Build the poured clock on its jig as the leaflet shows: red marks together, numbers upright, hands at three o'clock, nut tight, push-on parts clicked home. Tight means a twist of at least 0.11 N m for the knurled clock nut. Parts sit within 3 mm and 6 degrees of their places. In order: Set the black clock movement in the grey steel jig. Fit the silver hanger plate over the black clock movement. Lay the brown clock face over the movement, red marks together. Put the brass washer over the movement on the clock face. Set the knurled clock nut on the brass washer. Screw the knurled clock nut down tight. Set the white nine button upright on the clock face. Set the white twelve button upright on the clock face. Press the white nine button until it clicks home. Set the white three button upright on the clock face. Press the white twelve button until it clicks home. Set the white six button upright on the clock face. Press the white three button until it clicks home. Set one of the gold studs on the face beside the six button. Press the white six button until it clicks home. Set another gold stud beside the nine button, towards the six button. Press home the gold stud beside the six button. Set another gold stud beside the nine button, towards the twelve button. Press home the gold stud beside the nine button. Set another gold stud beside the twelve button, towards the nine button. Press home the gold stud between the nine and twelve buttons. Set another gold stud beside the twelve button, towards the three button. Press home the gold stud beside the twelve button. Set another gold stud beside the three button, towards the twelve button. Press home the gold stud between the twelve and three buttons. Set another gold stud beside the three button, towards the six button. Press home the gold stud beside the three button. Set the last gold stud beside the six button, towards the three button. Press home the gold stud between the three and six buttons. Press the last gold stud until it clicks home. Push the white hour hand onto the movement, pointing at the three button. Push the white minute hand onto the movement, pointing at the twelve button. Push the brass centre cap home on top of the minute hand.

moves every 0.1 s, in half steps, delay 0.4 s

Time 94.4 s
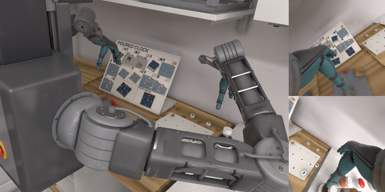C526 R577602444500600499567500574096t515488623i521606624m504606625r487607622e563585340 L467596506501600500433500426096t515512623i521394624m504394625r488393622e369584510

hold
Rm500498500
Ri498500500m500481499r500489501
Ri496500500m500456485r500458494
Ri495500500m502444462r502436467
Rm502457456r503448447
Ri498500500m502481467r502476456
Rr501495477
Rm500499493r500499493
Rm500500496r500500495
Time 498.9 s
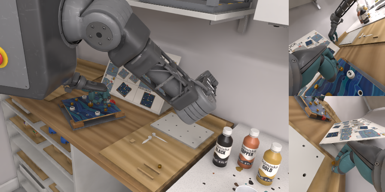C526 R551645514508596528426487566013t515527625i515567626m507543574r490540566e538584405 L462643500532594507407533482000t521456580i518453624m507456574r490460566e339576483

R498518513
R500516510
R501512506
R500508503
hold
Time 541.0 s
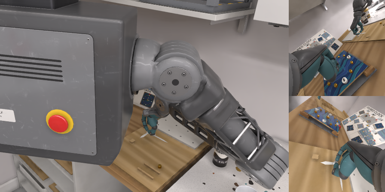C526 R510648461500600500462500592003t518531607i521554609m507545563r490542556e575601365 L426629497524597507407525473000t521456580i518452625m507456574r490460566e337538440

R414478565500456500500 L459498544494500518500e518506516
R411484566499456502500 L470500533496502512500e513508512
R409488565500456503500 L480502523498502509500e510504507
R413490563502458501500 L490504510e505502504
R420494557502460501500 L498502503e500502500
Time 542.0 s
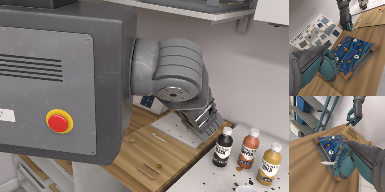C526 R470637491500600500410500545003t518531607i521554609m507545563r490542556e548603412 L407625516499600499404499473000t521456580i518452625m507456574r490460566e345533446

R452502537500474500500
R455504534500478500500
R458506529500480500500t501503497m500501499r500501500
R465506524502482501500e446462529
R469506522503484500500e452458527
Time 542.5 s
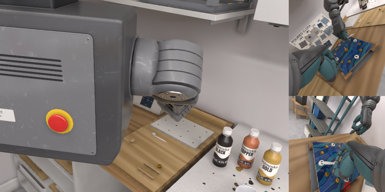C526 R454637503500600500402500519003t518531607i521554609m507545563r490542556e530595427 L407625516499600500404499473000t521456580i518452625m507456574r490460566e345533446

R476508519501488498500e459458522
R480508513500492500500e462466517
R488508509500494500500e473476510
R494508505e481484506
R498504503e492492504
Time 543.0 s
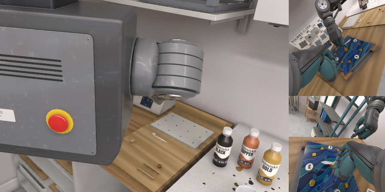C526 R445639510500600500400500502004t519531607i521554609m507545562r490543556e514585435 L407625516499600500404499473000t521456580i518452625m507456574r490460566e344533445

hold
R500500500 L500500500
hold
hold
hold
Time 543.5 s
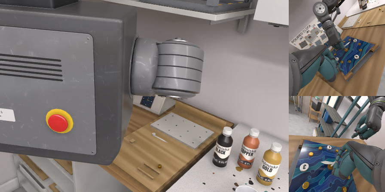C526 R443640512500600500400500498004t519531607i521554609m507545562r490543556e508579438 L407625516499600500404499473000t521456580i518452625m507456574r490460566e345533445

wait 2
R504500498 L504500498 B501502500
R509500494 L508500493 B502504500
R512500491 L510500490 B504506500
R514500488 L514500488 B506508500
R518500486 L519500484 B507510500
R520500483 L519500482 B508511500
R521500478 L521500478 B508512500
R526500479 L524500481 B508513500
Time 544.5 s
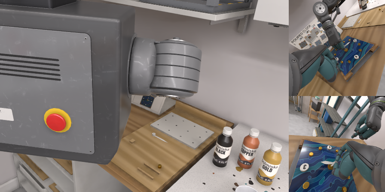C526 R443640512500600500400500498004t519531607i521554609m507545562r490543556e510582439 L407625516499600500404499473000t521456580i518452625m507456574r490460566e343532447

R524500478 L524500478 B509513500
R524500478 L524500478 B510513500
R524500481 L526498479 B509513500
R523502480 L523500480 B509513500
R520500480 L520502480 B508512500
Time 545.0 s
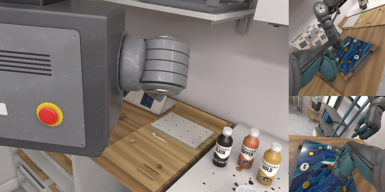C526 R443640511500600500400500498004t519531607i521554609m507545562r490543556e515587441 L407625516499600500404499473000t521456580i518452625m507456574r490460566e338529452

R522498484 L522500484 B508511500
R516500485 L516498485 B507509500
R514500488 L514500488 B505507500
R510500493 L510500490 B503506500
R506502492 L507502490 B502504500
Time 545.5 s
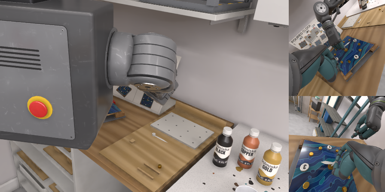C526 R443640512500600500400500498004t519531607i521554609m507545562r490543556e517590442 L407625516499600500404499473000t521456580i518452625m507456574r490460566e334527457

hold
hold
hold
hold
hold
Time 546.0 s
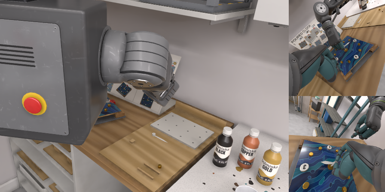C526 R442640512500600500400500498004t519531607i521554609m507545562r490543556e518591443 L407625516499600500404499473000t521456580i518452625m507456574r490460566e332525460

hold
R500502500496492502500
R499504502493486502500
R498504503493486502500
R497504500494490501500
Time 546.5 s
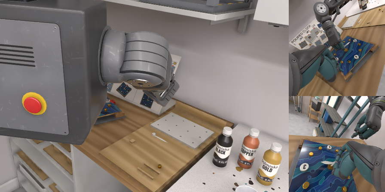C526 R443640512500600500400500498004t519531607i521554609m507545562r490543556e518591443 L407625516499600500404499473000t521456580i518452625m507456574r490460566e332525460

R500506500
R500508500497498500500
R500512500
R500516500500500500500
R500518500
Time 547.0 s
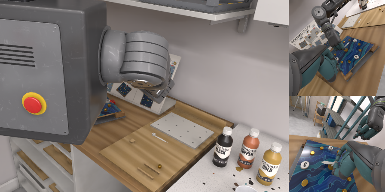C526 R442641512499600495401499489004t519531607i521554609m507545562r490543556e514590445 L407625516499600500404499473000t521456580i518452625m507456574r490460566e332525460

R500518500
R500514500
R500510500
hold
R500502500
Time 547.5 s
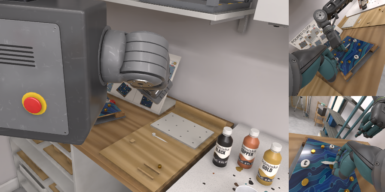C526 R442645512499600494401498489004t519531607i521554609m507545562r490543556e512590445 L407625516499600500404499473000t521456580i518452625m507456574r490460566e332525460

hold
hold
hold
hold
hold
